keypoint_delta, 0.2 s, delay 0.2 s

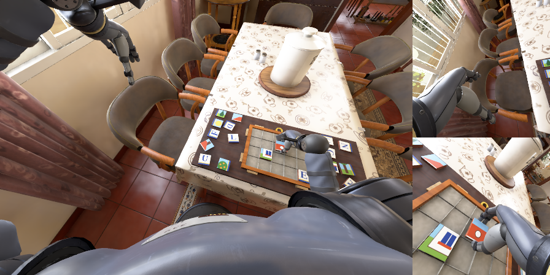R 377 596 331, -1 100 0, 28 0 96, 51, tips 15 13 124, 24 79 125, 6 79 125, -10 42 56, -22 42 51. L -215 233 388, 0 100 0, 18 0 -98, 96, tips 15 12 123, 21 -106 124, 4 -106 125, -13 -107 122, -28 -104 102. Base. Camera 653, 0 84 54, 100 0 0

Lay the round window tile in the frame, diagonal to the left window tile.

R496505503503501515500501485t501509499i499495500m500495499r499500501l501499500 L500500500 B500500500
